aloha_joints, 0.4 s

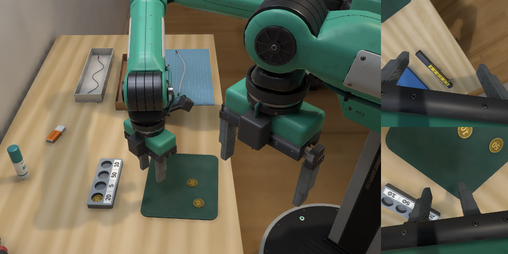R joints 107 61 -115 111 -86 78 -133, 537 -342 71, 0 0 -100, 0 100 0, 42. L joints 113 8 -90 78 -69 98 -108, 575 -56 305, 0 0 -100, 0 100 0, 110. Torso joints 596. Camera 905 127 688, -55 -53 -64, -69 72 0
[1.968, 0.144, -1.570, 1.370, -1.197, 1.703, -1.891, 1.00, 1.869, 1.070, -2.009, 1.932, -1.506, 1.356, -2.315, 0.38, 0.596]

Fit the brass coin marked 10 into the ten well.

[1.970, 0.143, -1.569, 1.365, -1.195, 1.706, -1.893, 1.00, 1.891, 1.085, -2.046, 2.141, -1.542, 1.337, -2.124, 0.38, 0.594]
